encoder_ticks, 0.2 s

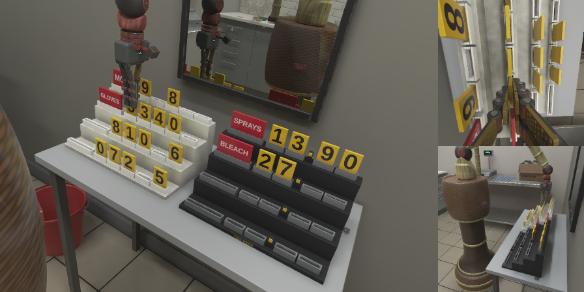R joints -34 43 32 68 1 35 -72, 580 380 912, 1 1 -100, -96 -27 -1, 5. Torso joints 389. Base. Camera 131 -399 1272, 65 58 -49, 71 -69 13
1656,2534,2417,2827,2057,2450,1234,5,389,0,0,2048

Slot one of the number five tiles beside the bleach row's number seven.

1656,2520,2415,2835,2056,2458,1234,0,389,0,0,2048
